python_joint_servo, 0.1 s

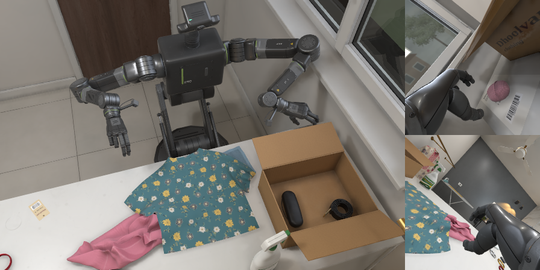R joints -28 65 55 138 -127 50 -153, 427 -393 190, 64 -4 -77, 77 11 63, 50, tips 15 14 124, 24 79 125, 6 79 125, -10 40 66, -22 40 59. L joints 125 58 -132 128 38 -113 108, 446 416 104, 10 57 -81, -60 -62 -51, 68, tips 15 -5 124, 24 -88 125, 6 -88 125, -10 -40 66, -21 -39 60. Torso joints 229. Camera 1321 -344 1401, -58 18 -80, 29 96 0
right.servo_j([-0.482, 1.141, 0.964, 2.405, -2.221, 0.865, -2.671])
right.gripper.move(0.050)
right.move_thumb(0.015, 0.014, 0.124)
right.move_index(0.024, 0.079, 0.125)
right.move_middle(0.006, 0.079, 0.125)
right.move_ring(-0.010, 0.040, 0.066)
right.move_little(-0.022, 0.040, 0.059)
left.servo_j([2.187, 1.004, -2.297, 2.226, 0.655, -1.964, 1.887])
left.gripper.move(0.068)
left.move_thumb(0.015, -0.005, 0.124)
left.move_index(0.024, -0.088, 0.125)
left.move_middle(0.006, -0.088, 0.125)
left.move_ring(-0.010, -0.040, 0.066)
left.move_little(-0.021, -0.039, 0.060)
torso.move(0.229)

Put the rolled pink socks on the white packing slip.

right.servo_j([-0.483, 1.141, 0.962, 2.404, -2.222, 0.864, -2.671])
right.move_index(0.024, 0.080, 0.125)
right.move_little(-0.021, 0.040, 0.059)
left.servo_j([2.322, 1.089, -2.254, 2.358, 0.660, -1.984, 1.821])
left.move_little(-0.021, -0.039, 0.059)
